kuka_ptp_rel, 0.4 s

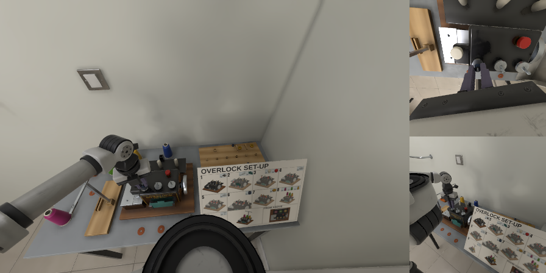R joints -107 103 96 131 84 78 135, 506 242 180, -1 0 -100, 37 -93 0, 14. Torso joints 663. Base. Camera 250 -1 715, 69 -1 -72, -1 -100 0

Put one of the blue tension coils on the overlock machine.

PTP_REL {A1 0.17, A2 -0.23, A3 0.54, A4 0.09, A5 0.55, A6 -0.28, A7 -0.27}
GRIP(25.7)
